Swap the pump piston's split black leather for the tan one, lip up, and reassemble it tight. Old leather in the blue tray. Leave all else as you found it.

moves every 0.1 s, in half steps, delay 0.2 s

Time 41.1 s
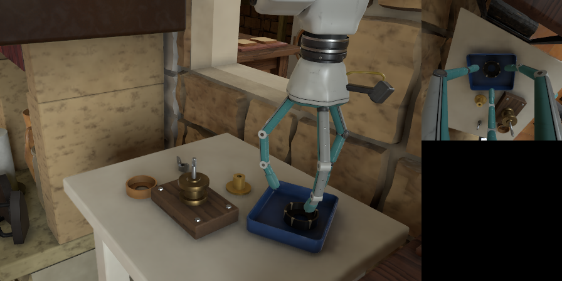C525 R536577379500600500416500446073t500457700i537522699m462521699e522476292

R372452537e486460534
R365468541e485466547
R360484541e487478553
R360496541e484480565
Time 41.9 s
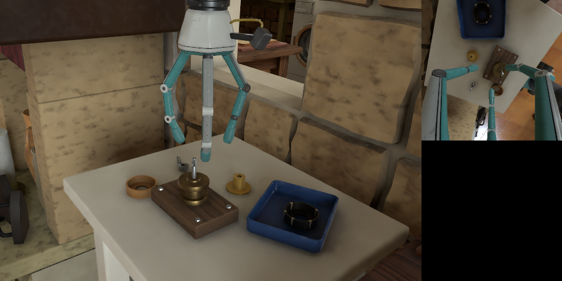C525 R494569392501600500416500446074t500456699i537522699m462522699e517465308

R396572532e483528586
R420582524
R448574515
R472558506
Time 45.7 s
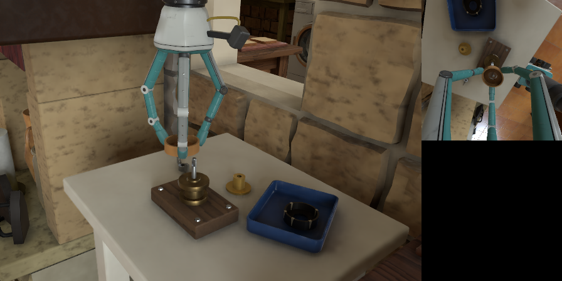C525 R494566385500600500416500446046t500472699i526515699m474516699e518465301

Rm510492497
hold
R497498500
hold
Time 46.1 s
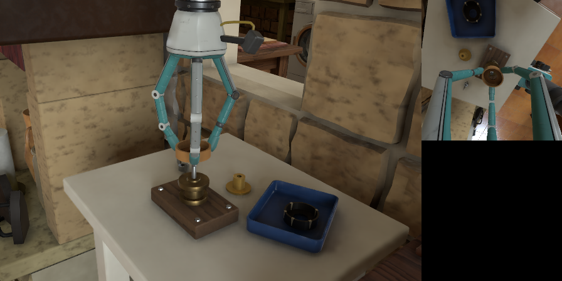C525 R496567384500600500416500446046t500472699i526515699m474515699e518465300

R497500500
R498506501
R501516502
R501532502
R501544502
R498544501i489491497m511492497
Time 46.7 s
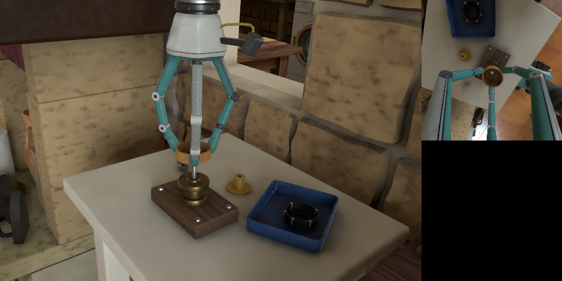C525 R496569384500600500416500446046t500472699i526515699m474515699e519467300

R497536502e504516509
R496526501
R497520500
hold
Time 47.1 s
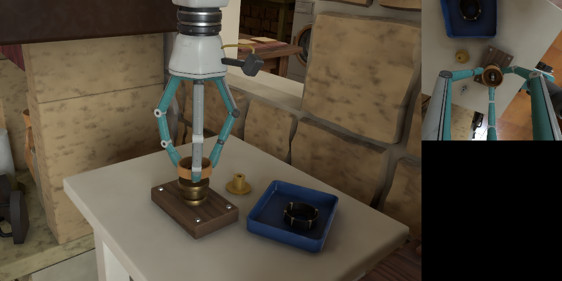C525 R497576384500600500416500446046t500472699i526515699m474515699e519470302

hold
hold
Rt500507499i491494498m508494498
R497504500t500503499i497498499m503498499
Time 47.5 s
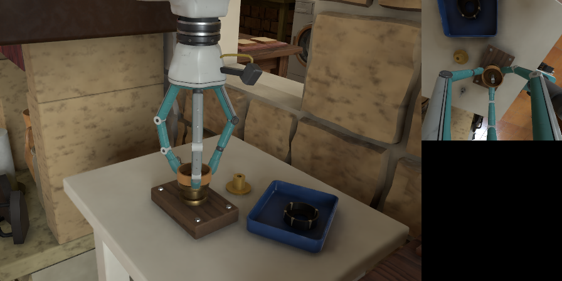C525 R497578384500600500416500446046t500472699i526515699m474515699e520470303

Rt500499500i499500500m501500500
R497500500t500499500i500500499m500499500
R497488500t500498500i501500500m499500500
R498474501t500498500i501500500m499500500
R500456503t500494500i503502500m496502500
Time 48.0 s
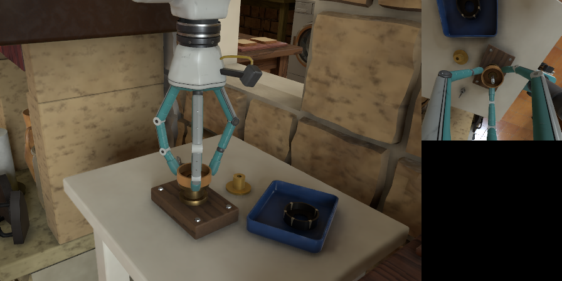C525 R497578384500600500416500446052t500469699i529516699m471516699e520470303

R505448506i503502500
R523458523m498502500
R543480540e495498524
R566508563
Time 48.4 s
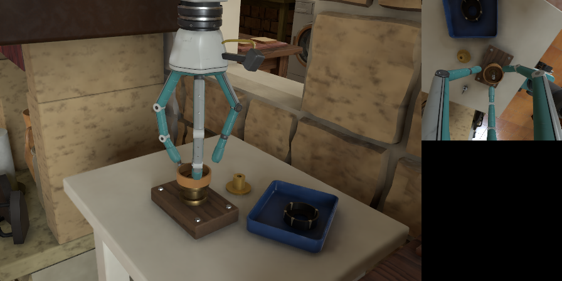C525 R498571385500600500416500446060t500464699i532518699m468518699e519468301

R580530575
R579552573i500500501
R569562563e500550563
R546560543
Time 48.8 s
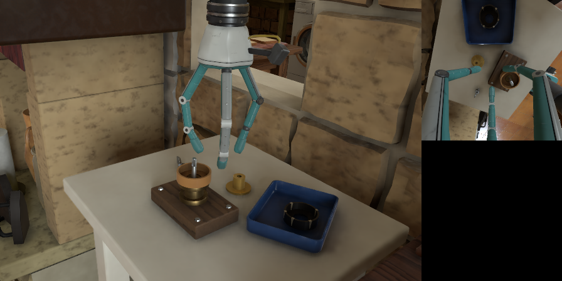C525 R510575396499600500416499446061t500464699i532518699m468519699e519472310

R524548525
R509528508
R501514502
hold
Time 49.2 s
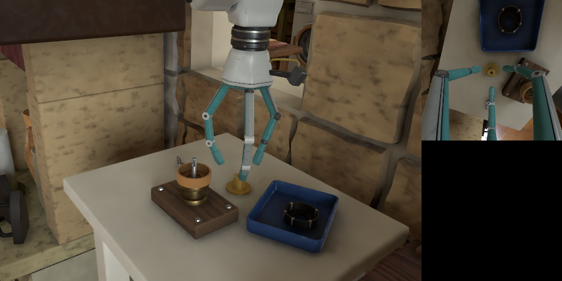C525 R516584402500600500416499446061t500464699i532518700m468519699e519478316

hold
hold
R496506501t500502501i497499500m502499501
R494514499t500504501i495497500m504497501
R494522499t500505500m504497500
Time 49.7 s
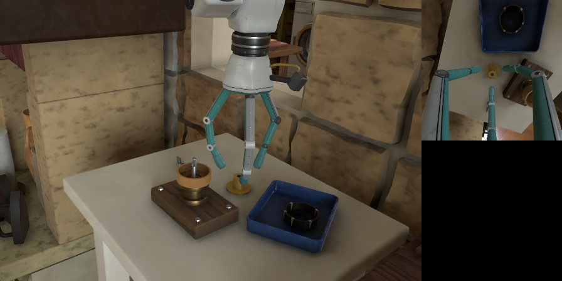C525 R516585402500600500416500446060t500464699i531518700m468519699e519478316

R494524499t500506500i495497500m505497500
Rt500506500i495497500m505497500
R497508500t500505500i495497500m505497500
Rt500506500i495497500m505497500
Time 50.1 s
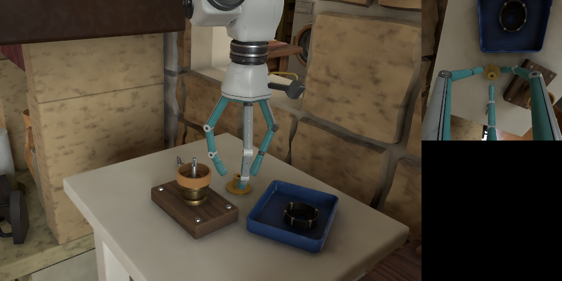C525 R516589402500600500416500446045t500471700i525514700m474515700e519480317

Rt500506500i495497500m505497500
Rt500505500i495497500m505497500
Rt500506500i495497500m505497500
Rt500506500i495497500m505497500
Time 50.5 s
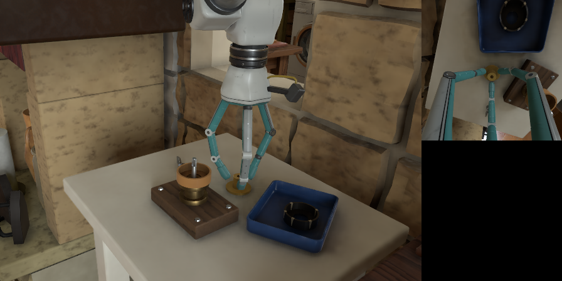C525 R516589402500600500416500446030t500479700i519511700m481511700e519481317

Rt500506500i495497500m505497500
Rt500506500i495497500m505497500
Rt500506500i495497500m505497500
Rt500503498i495497498m505497498
